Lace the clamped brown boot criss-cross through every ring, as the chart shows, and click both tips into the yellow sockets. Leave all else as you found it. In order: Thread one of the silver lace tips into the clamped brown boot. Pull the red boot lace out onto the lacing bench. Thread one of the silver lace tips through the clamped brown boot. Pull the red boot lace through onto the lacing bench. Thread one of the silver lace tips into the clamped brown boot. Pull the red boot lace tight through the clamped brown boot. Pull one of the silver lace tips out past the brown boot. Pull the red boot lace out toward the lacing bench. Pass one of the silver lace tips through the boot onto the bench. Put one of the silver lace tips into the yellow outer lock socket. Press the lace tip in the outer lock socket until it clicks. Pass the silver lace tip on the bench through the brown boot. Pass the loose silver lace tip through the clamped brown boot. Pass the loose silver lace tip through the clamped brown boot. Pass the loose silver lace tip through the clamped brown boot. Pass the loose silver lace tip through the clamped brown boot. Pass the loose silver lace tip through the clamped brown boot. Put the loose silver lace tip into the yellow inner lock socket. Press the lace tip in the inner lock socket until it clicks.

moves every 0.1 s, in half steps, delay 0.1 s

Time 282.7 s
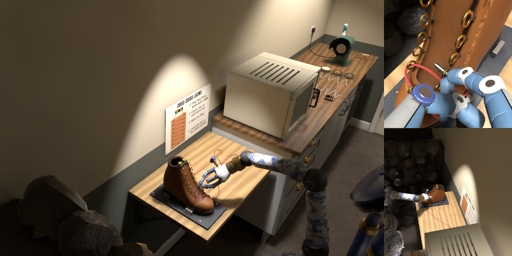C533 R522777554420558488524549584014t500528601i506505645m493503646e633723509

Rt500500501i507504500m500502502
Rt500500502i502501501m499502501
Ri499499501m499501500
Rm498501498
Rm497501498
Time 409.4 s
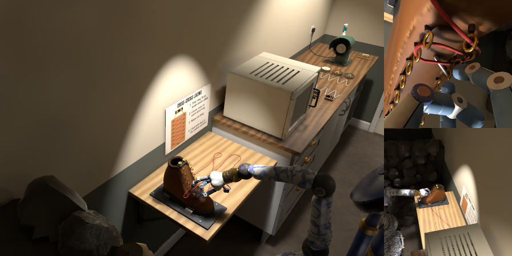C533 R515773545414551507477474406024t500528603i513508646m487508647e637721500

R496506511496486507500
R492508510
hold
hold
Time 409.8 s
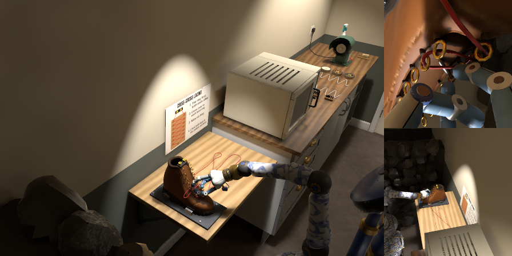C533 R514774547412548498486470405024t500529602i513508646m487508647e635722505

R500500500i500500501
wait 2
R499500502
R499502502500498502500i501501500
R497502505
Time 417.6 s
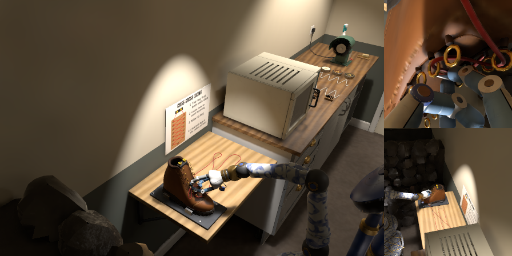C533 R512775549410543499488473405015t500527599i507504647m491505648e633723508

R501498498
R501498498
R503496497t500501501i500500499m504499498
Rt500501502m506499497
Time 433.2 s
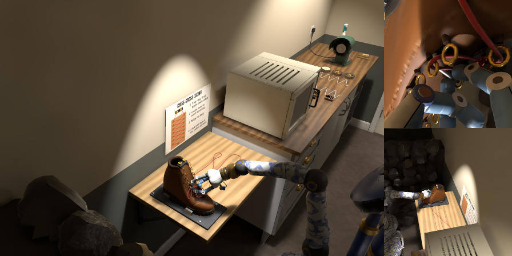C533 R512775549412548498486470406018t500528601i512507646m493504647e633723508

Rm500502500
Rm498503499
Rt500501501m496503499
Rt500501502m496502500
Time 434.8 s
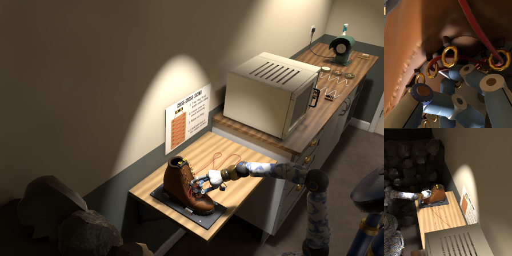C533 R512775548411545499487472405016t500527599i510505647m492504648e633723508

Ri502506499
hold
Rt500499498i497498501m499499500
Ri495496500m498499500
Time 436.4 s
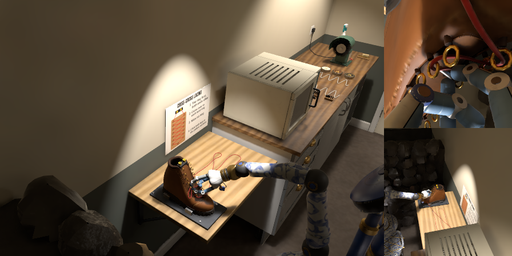C533 R511775549411545499487472405017t500527599i511506646m492504646e633723508

Ri497501501m503501500
hold
Rt500501502i497499501m501499501
Ri496498500m502498500
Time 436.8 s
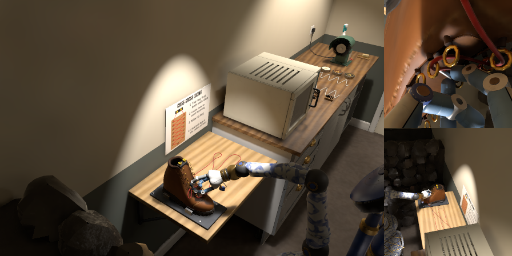C533 R512775549411545499487472405016t500527599i510506647m492505646e633723508

Ri494497500m503497500
Rt500500499i493497499m505497500
Rt500499498i493498498m506498499
Ri493499496m507500497
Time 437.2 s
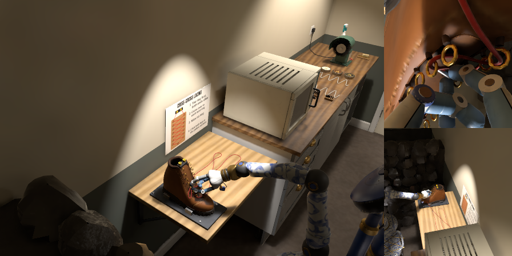C533 R512775548411545499487472405015t500528600i509504648m492503648e633723508

hold
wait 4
R498500500
hold
hold
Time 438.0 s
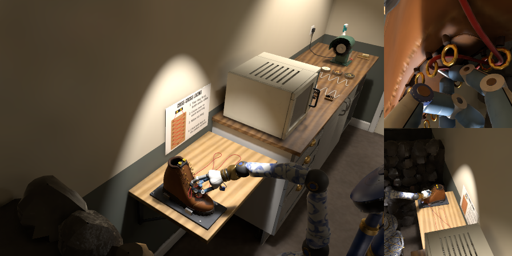C533 R512775548411545499487472405014t500527599i509504647m493503647e633723508

R500500500
R500498500
hold
R500498500
R502498500
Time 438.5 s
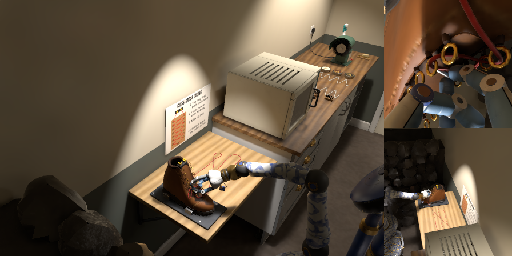C533 R512775548411545499487472405014t500527598i509504647m493503647e633723508

hold
hold
hold
R500498500
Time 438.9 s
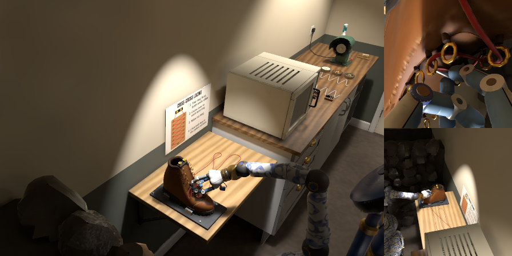C533 R512775548411545499487472405014t500527599i509504647m493503647e634723507

R502496501
R504496501
R507496503
R507496503
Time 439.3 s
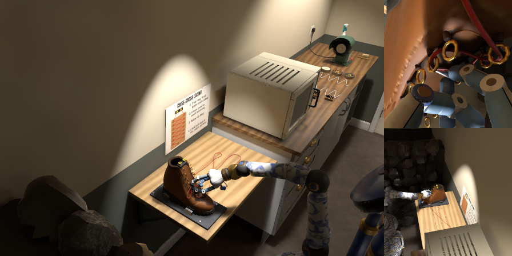C533 R513774548411545499487472405014t500527598i509504647m493503647e634723507

R509496502
R510494500
R511490495
R513490493
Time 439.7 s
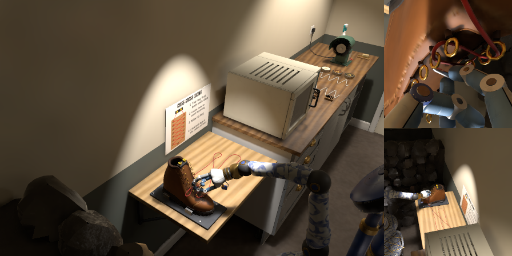C533 R514773549411545499487472405014t500527598i509504647m493503647e635722506

R511492493
R507494496
hold
hold
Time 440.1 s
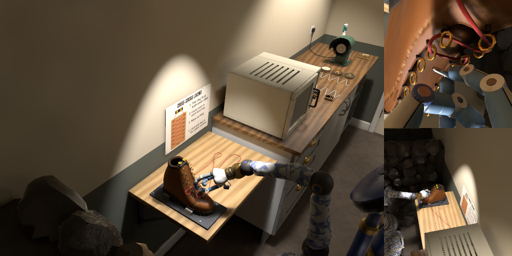C533 R516771547411545499487472405014t500527599i509504647m493503647e636722503

hold
R503498505503502497500
R509494512508506492500
R518490523517514486500
R524486531522520480500
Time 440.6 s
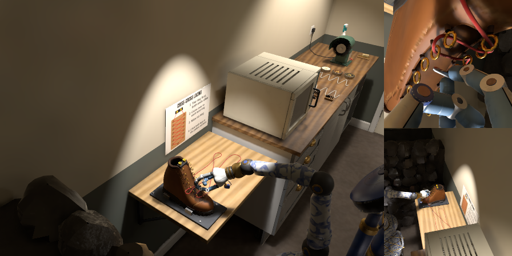C533 R517771549412548502485475405014t500527598i509504647m493503647e637721503

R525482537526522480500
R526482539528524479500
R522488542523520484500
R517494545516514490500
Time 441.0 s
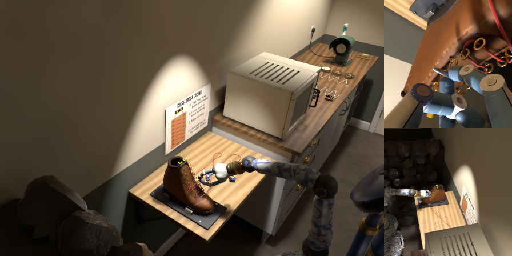C533 R522768557421557523468495405014t500527599i509504647m493503647e639721498

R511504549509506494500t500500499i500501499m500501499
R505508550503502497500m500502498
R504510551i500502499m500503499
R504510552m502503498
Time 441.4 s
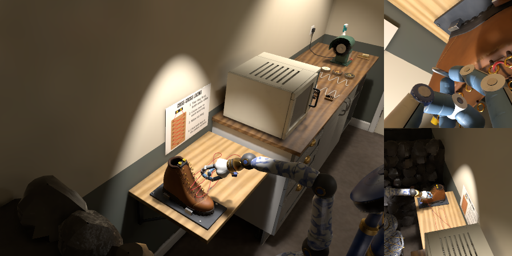C533 R525768566425558532463504407015t500527598i509505647m492504647e637721500

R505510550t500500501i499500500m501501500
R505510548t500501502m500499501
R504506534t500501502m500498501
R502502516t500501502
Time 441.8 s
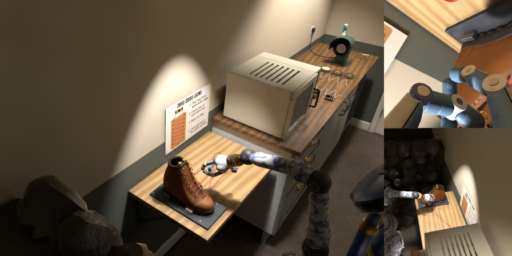C533 R526770577426559532463503407015t500527598i509506646m493506646e635722507

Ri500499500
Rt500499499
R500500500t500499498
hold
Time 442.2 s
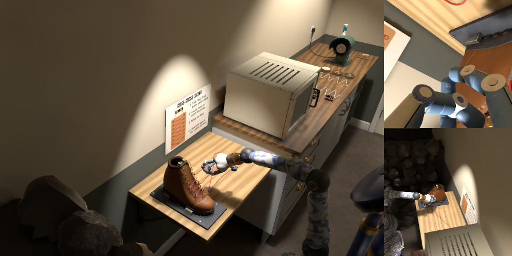C533 R526771579426559532463503407015t500528600i509505646m493504647e634723508

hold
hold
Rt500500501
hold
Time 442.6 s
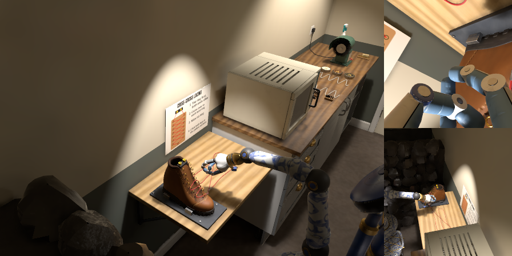C533 R526771579426558532463503407014t500527598i509505646m493504647e634723508

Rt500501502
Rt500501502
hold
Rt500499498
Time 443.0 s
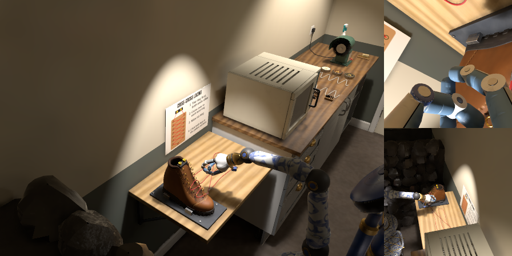C533 R526771579426558532463503407015t500528600i509505646m493504647e634723508

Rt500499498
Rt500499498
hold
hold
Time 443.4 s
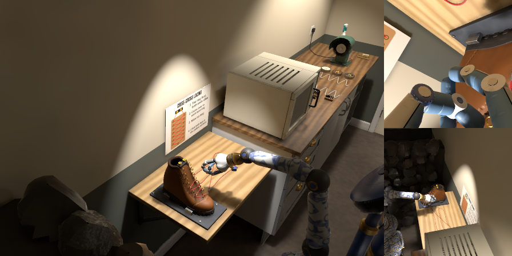C533 R526771579426558532463503407014t500527599i509505646m493504647e634723508

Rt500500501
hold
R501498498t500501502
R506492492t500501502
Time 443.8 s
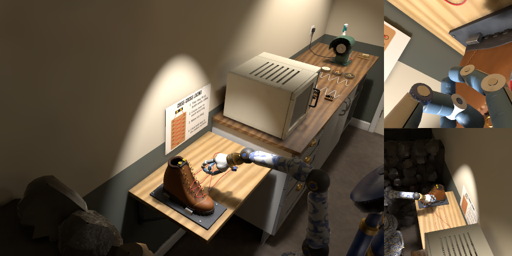C533 R526771579426558532463503407014t500527599i509505646m493504647e634723508

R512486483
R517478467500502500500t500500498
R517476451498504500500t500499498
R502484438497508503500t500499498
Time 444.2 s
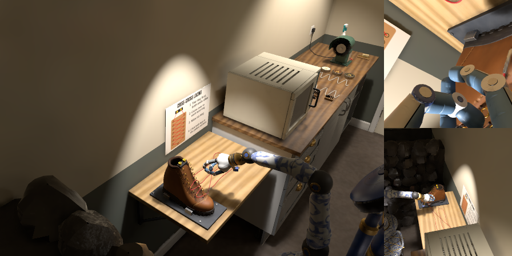C533 R528768576426558533462503408015t500528601i509505646m493504647e637722504

R487498435495514505500
R474508434493518506500
R473508436494518508500
R468508444496514507500t500500501
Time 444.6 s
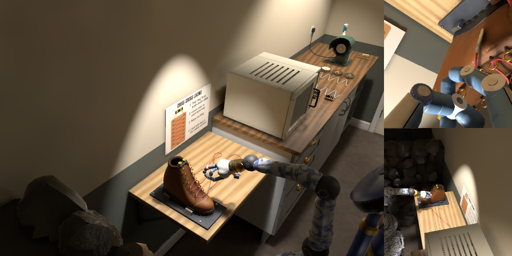C533 R527767563427557537454499411014t500527599i509505646m493504647e640720496

R468506452497508505500t500501502
R469506466t500501502
R476504477
R487502489500502500500t500500498
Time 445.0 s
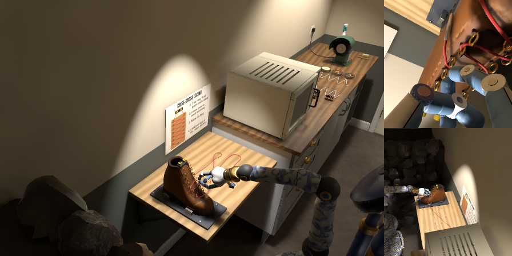C533 R520769553428556541448495414015t500528601i509505646m493504647e639720495

R495500495t500499498
Rt500499498
hold
Ri505503500m495503500
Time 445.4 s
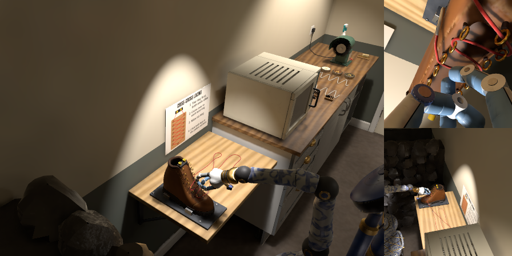C533 R518769551428556541448495415014t500527598i509505646m493504647e638721495

Rt500500501
Rm494503500
Rt500501501
Rt500501502
hold
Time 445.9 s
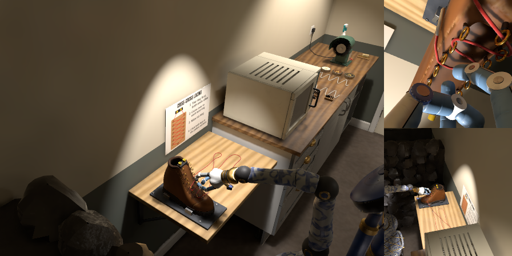C533 R519769551428556541448495415022t500527599i513508646m488507646e638721495

Rt500499499
Rt500499498
Rt500499498
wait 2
R498502499503498497500
R491504496511496493500t500501501
